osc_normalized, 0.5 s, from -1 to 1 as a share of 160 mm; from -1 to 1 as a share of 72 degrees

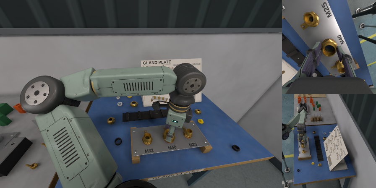R 452 -161 963, 0 0 -100, -87 50 0, 45. Base. Camera 243 -11 1322, 81 -11 -58, -13 -99 0

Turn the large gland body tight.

[0.000, 0.000, 0.000, -0.003, 0.001, -0.178, 0.48, 0.000, 0.000, 0.000]
